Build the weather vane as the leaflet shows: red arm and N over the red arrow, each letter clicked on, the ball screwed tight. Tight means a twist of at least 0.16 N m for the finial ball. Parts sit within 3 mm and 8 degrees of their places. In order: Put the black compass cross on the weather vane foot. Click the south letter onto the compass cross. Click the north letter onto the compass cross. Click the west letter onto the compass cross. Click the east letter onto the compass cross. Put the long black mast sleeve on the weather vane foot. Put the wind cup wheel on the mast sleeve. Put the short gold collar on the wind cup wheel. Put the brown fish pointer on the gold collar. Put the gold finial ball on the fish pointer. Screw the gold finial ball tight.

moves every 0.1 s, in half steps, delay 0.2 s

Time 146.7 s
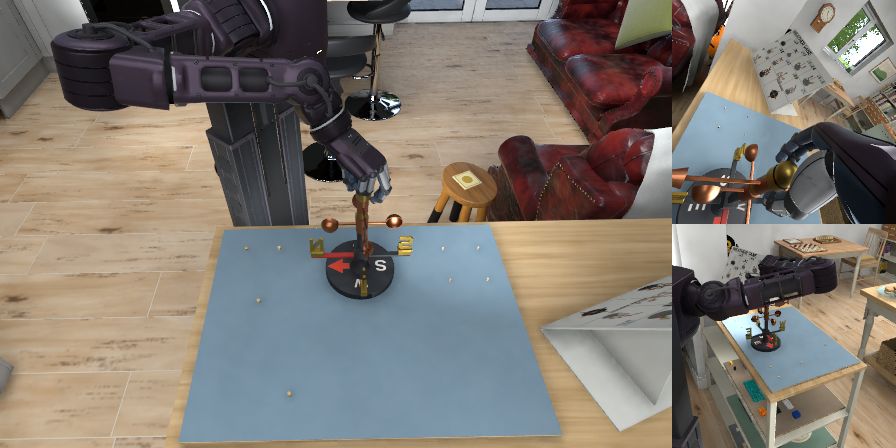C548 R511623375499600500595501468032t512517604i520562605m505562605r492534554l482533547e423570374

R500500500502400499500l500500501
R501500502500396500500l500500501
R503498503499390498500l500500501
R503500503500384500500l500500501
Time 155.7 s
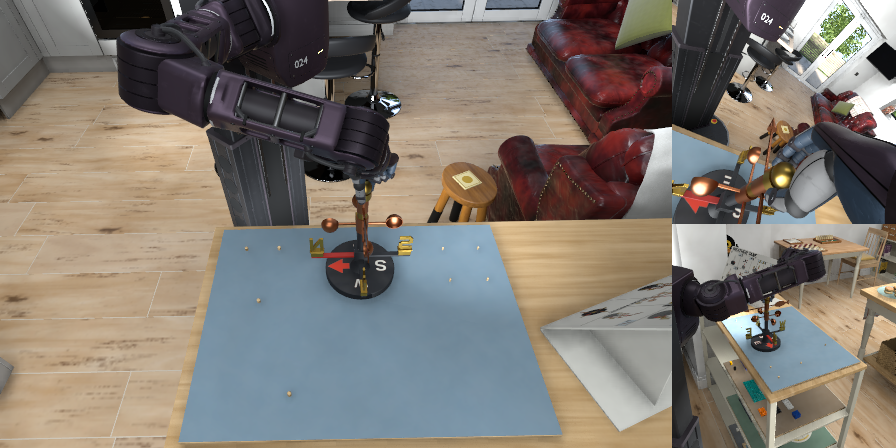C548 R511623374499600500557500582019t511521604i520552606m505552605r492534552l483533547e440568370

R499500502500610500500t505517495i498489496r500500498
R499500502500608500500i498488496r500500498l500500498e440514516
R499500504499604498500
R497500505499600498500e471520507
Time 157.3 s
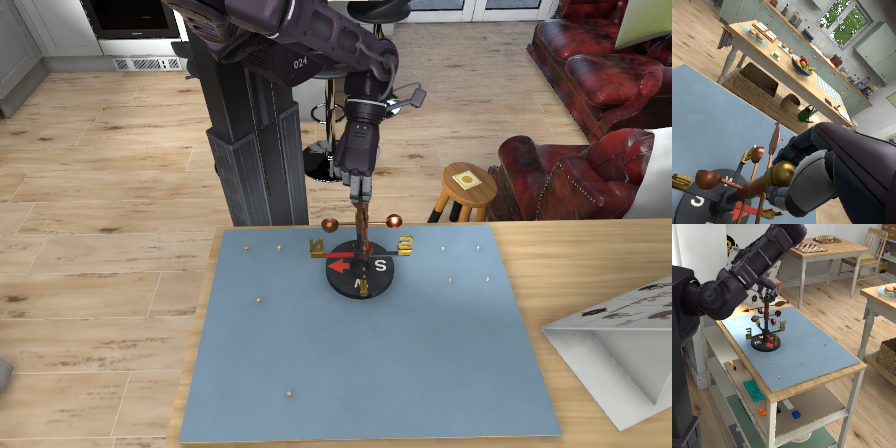C548 R511623374500600500458500409018t512522604i520553606m505553605r491535547l482535543e467541384

hold
hold
hold
R504500505500498500500t503509498i499491497m500495498r500501500
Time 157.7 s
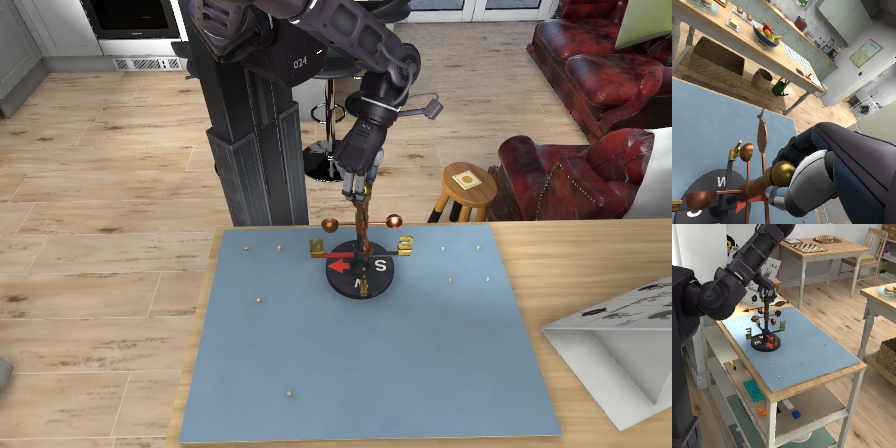C548 R511623374500600500444500417018t512522604i520553606m505553605r491535547l482535543e471539386

R504500505500488500500t500502500i500498500m500499500r500501500
R504500505500454500500t500498500i500502500m500502500r500499500
R504500505500416500500t500496500i500504500m500504500r500499500e439504479
R502500506500396500500t500494500i500508500m500507500r500499501l500499501e412518466
R501500504500394500500t500496500i499507499m500507499r500500503l500499503e396536460
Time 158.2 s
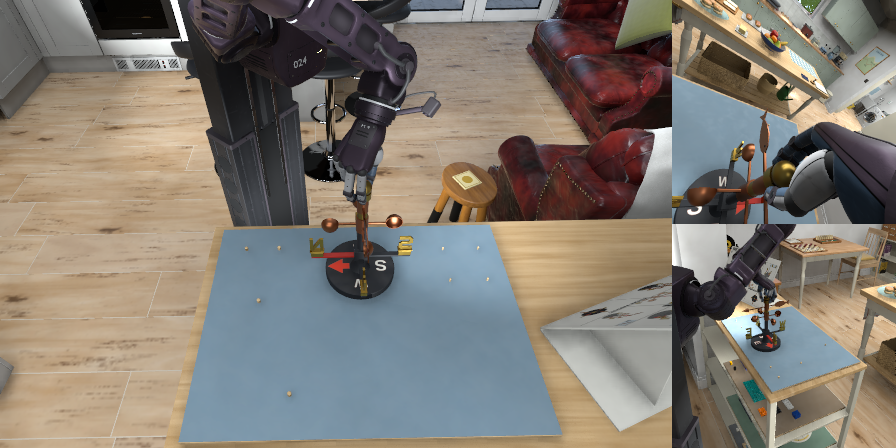C548 R511623374500600500471500404023t512520604i520557606m505556605r491535547l482535543e465539385

R501500504500392500500t500499500i499504499m501505499r500499503e381556458
R501500504500392500500i500500499m501502500r500499505l501498503e365590453
R499498502499394498500m500500501l501499504e365618461
R498500501499394498500r500500503e378626476
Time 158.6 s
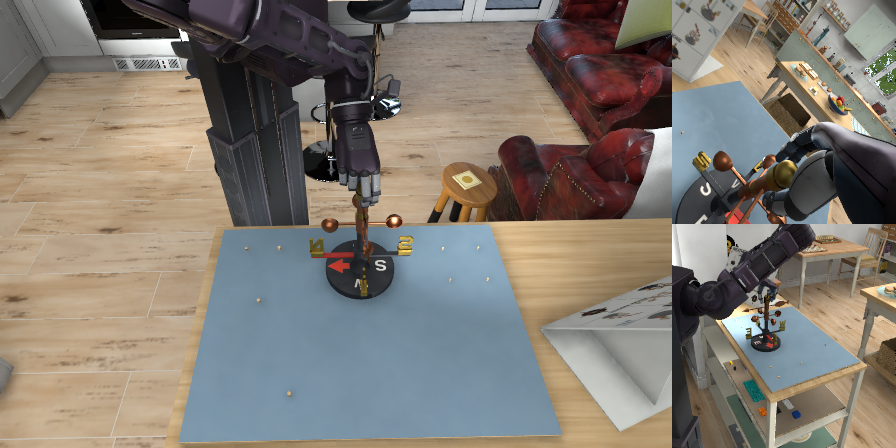C548 R512623375499600500546501411033t512517604i520562605m505562605r491534551l482534546e442550376

R500500500499394498500m500499500r500501503e403612491
R500500500500398500500r500500502l500500501e437582500
R502500501500398500500l500500501
R502500501502400499500e491530498
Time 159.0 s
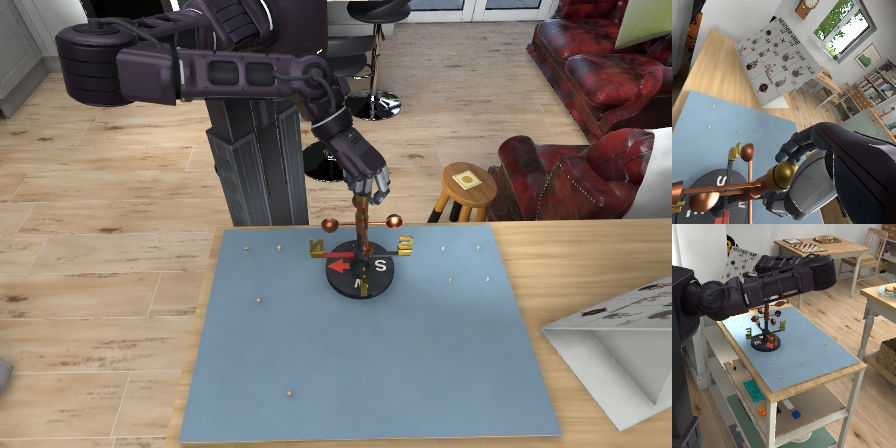C548 R511623375500600500590500457032t512517604i520562605m505562605r491534554l482533549e423572373

R502498501502398499500
R500500500502396499500
R502498501500392500500
R503498503499390498500
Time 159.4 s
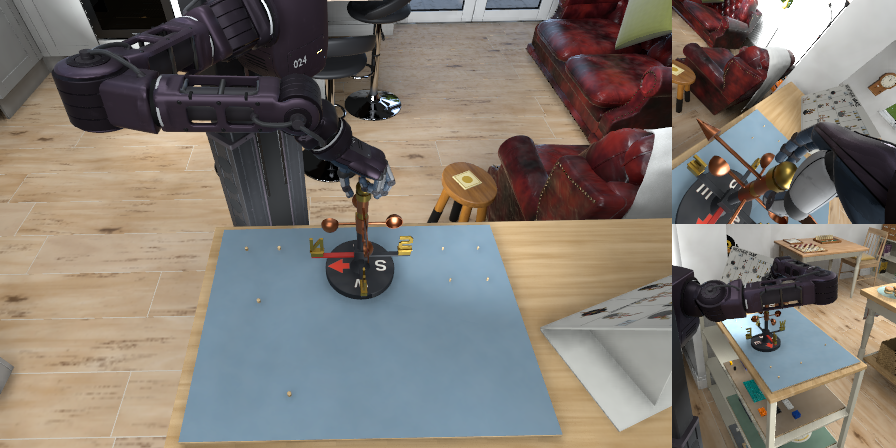C548 R511623374499600500594501534032t512517604i520562605m505561605r491534555l482533550e425575372

R503500503500392500500e579488485
R501500504500392500500
R501498504500422500500
R501500504500464500500
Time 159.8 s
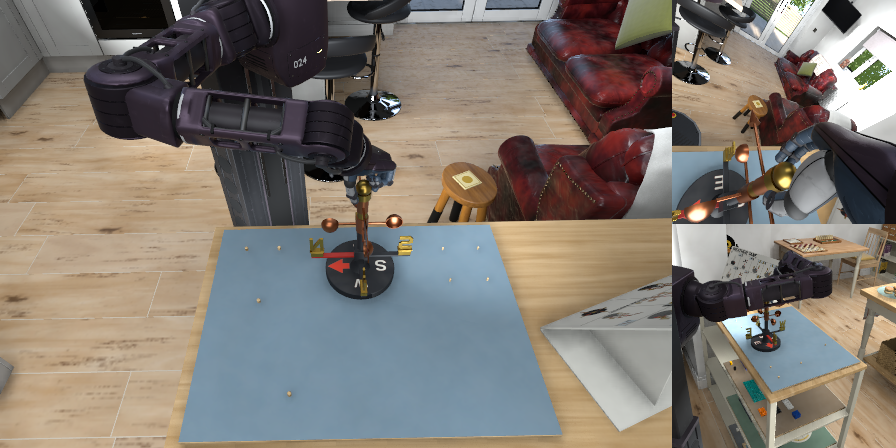C548 R511623374500600500544500590032t512517604i520562605m505561605r491534555l482533550e440574369

hold
hold
R499498502
hold
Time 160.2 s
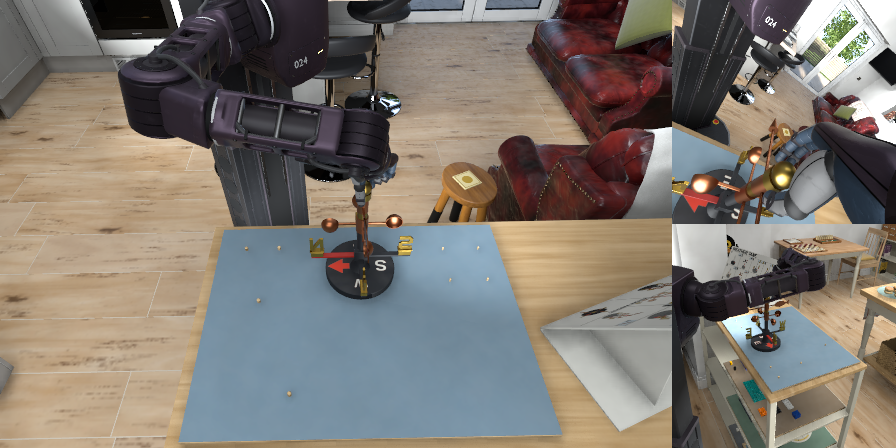C548 R511623374500600500529500596032t512517604i520562605m505561605r491534555l482533550e444574368

Rt500501500i500498500m500498500
Rt500504500i500496500m500495500
Ri500496500
Rt500504500i500496500m500495500
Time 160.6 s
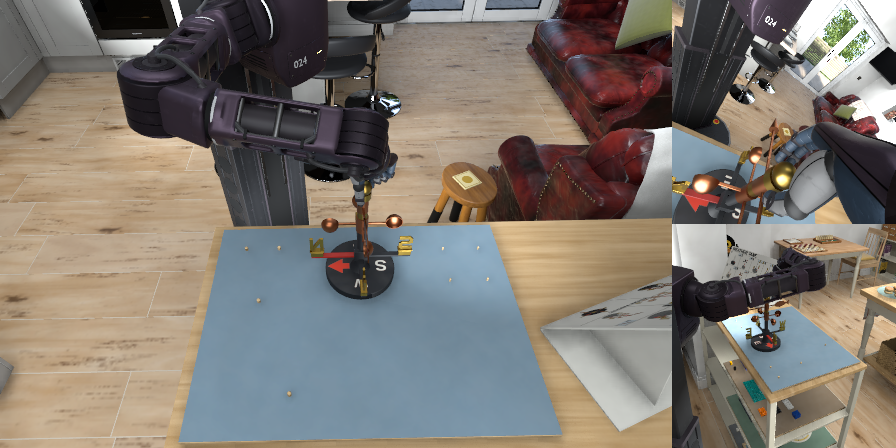C548 R511623374500600500529500596030t512518604i520561605m505561605r491534555l482533550e444574368

Rt500500501i500496500m500495500
Rt500498500i500496500m500495500
Ri500496500m500499500
Ri500495500m500501500
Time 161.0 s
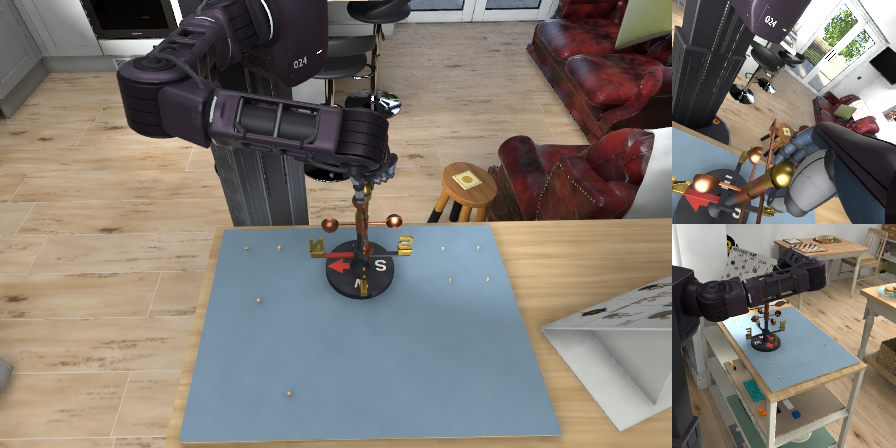C548 R511623374500600500529500596023t512520605i520555605m505555606r491534555l482533550e444574368

Rt501507499i499499499m500497498
Rt501511498i499497499m500494498r500500498l500500498
Rt501511498l501500498
R501500502500532500500t501511498i499495499m500494498r500500497e476494503
R501500502500578500500t501512497i499493498m499493497l501500498
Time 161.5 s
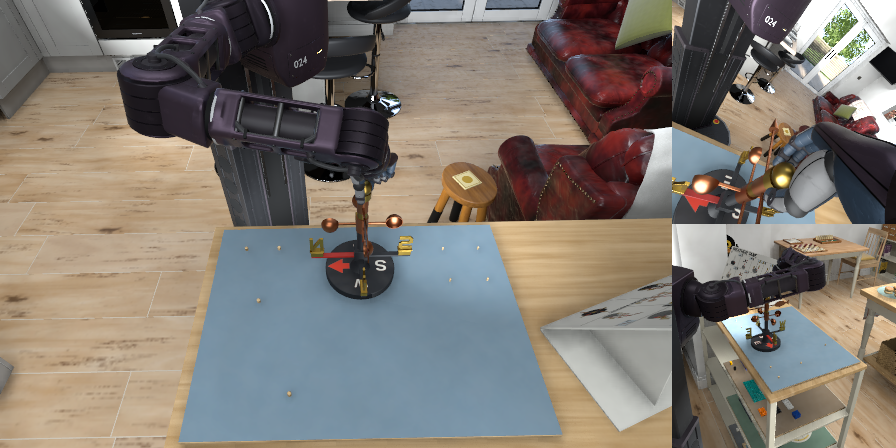C548 R511623374500600500529500596020t513521604i520555605m506554605r492534554l482533549e444574368

R497498503500608500500t501513497r500500498
R497498503500614500500t502515496i499492497m499493497r500500498l500500498
R499498504500612500500t503516496i499491497m500491497r500500498l500500498e429500519
R499498504499608498500t504517495i498490497m500490496r500500498
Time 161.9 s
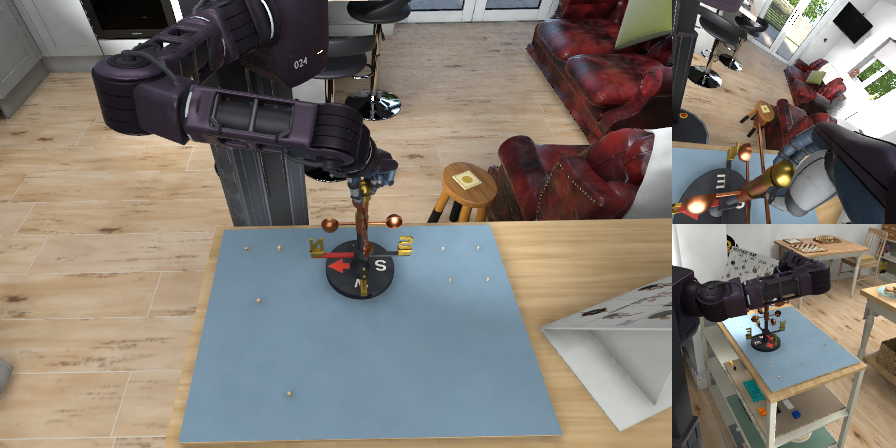C548 R511623374499600500575501566019t511523604i520554605m505553605r492533552l483533547e430574371

R500498506499604498500r500500498l500501498
R500498506499600498500r500501498e483514505
R500498506499600498500
R500500506500606500500
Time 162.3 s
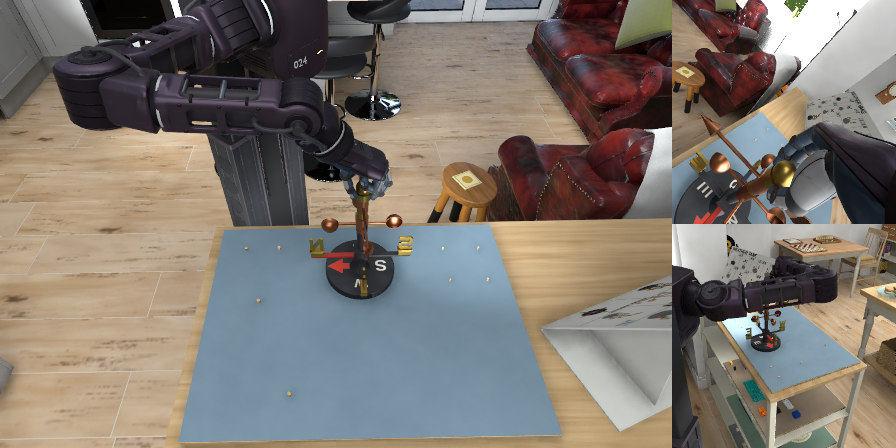C548 R511623374499600500599501489018t510523604i520554605m505553605r492534549l482534544e422575373

R500498506500614500500
R502498506498616501500t505516495r500501499l500501499e586450487
R502500508498618501500e616402503
R502500508499618502500e636358530
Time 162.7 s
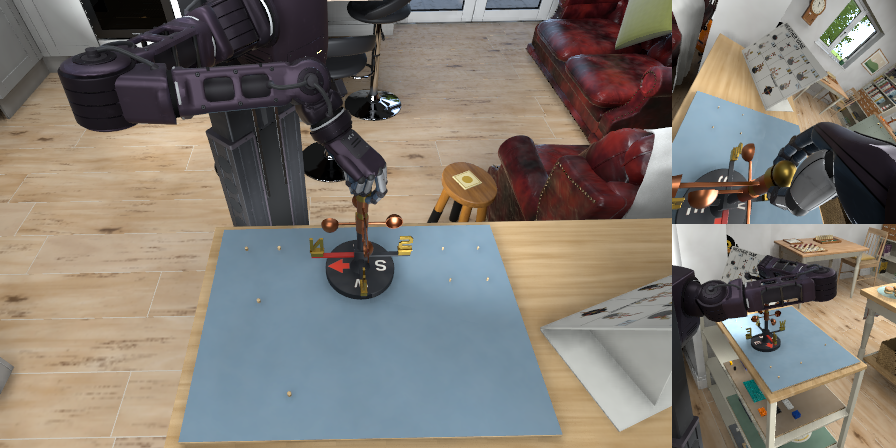C548 R511623374500600501571501430018t510523604i520554605m505554605r492534549l482534544e432570371

R502498506499620502500e644358555
R501498504497620503500e637392565
R501498504497612503500t505516495r500501499e617430563
R501496504498572501500
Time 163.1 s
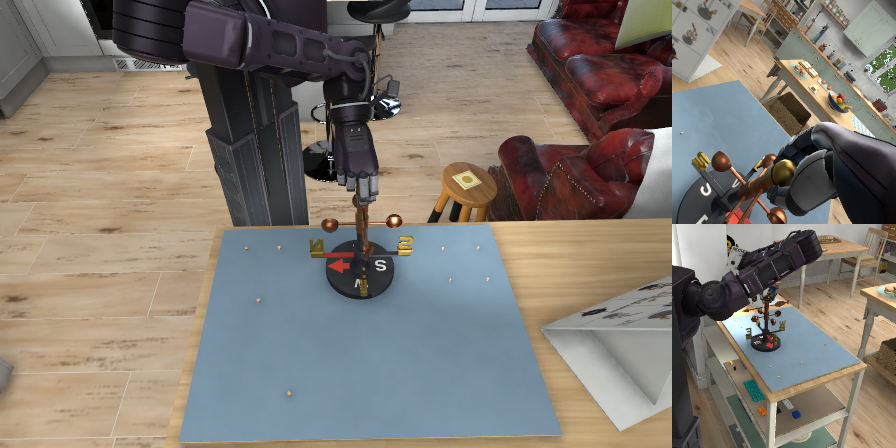C548 R511623374501600501496501400018t511524604i520555605m505554605r492535548l482535543e459545380

R503496503498530501500
hold
hold
R503498503500496500500t503512497i499492498m500493497e502490508
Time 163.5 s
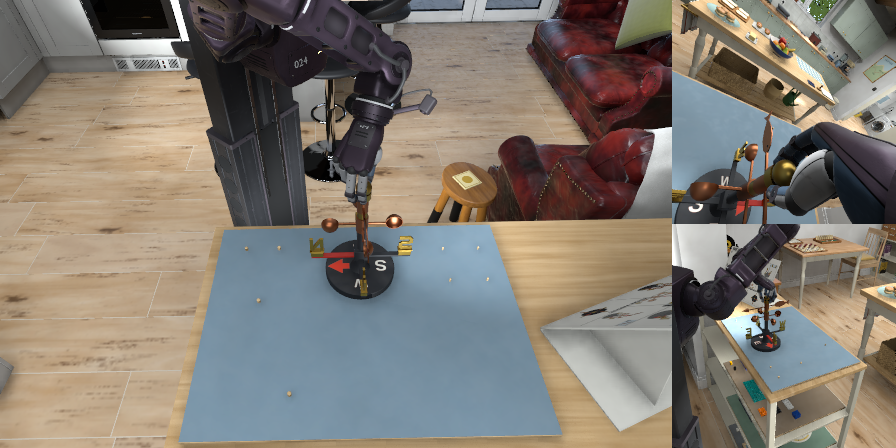C548 R511623374500600500455500411018t512523604i520555605m505553605r492536547l482535543e468541384

R503500503500486500500t501504499i500497499m500497499e496488507
R503498503500450500500t500499500i500501500m500501500
R503500503501410502500t500497500i500503500m500503500e425514472
R503500503500386500500t500495500i500505500m500505500e392534459
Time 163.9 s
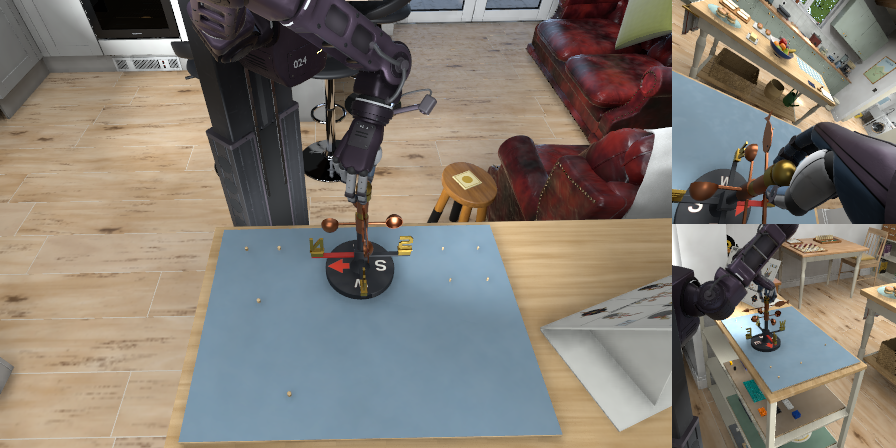C548 R511623374500600500467500406020t512522604i520556606m505554605r492536547l482535543e466539385

R501500504500384500500t500494500i500505499m500507499r500500503l500499501e374558454
R500500506500384500500t500497500r500499503l500498505e358592453
R501498504500384500500i500501500m500503500r500498506l500499503e356622460
R500498500499388498500m501500500r500499504e374626477
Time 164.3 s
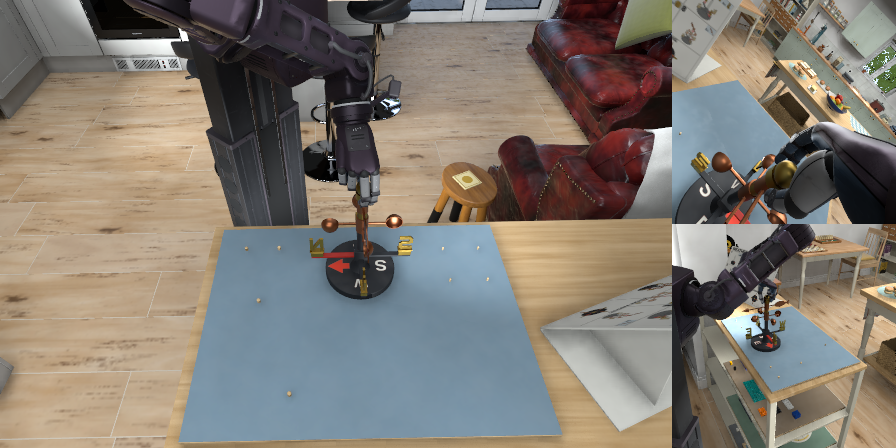C548 R511623375499600501546501411032t512517604i520561605m505561605r492536549l482534544e442550376

R499500498499390498500l500500501e406610493
R498500501500396500500r500500502e440576501
R501500502500398500500e469550501
R502500501502400499500r500500502l500500501
